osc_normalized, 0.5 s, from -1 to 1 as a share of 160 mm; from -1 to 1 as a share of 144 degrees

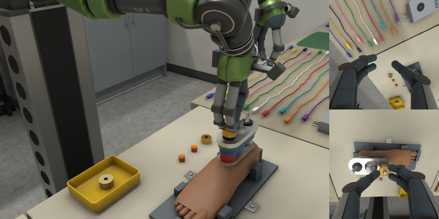R 613 -31 163, 1 -5 -100, 13 -99 5, 17, tips 0 -18 146, 12 17 147, -12 16 147. L 537 272 191, 0 0 -100, 84 -54 0, 33, tips 0 25 145, 12 -24 147, -12 -25 147. Base. Camera 865 -500 464, -60 65 -47, 75 66 -4

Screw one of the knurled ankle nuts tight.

[-0.002, -0.010, -0.004, 0.000, 0.001, 0.416, 0.72, 0.000, 0.000, 0.000, 0.000, 0.000, 0.000, 0.000, 0.000, 0.000, 0.000, 0.000, 0.000, 0.000, 0.000, 0.000, 0.47, 0.000, 0.000, 0.000, 0.000, 0.000, 0.000, 0.000, 0.000, 0.000, 0.000, 0.000, 0.000]
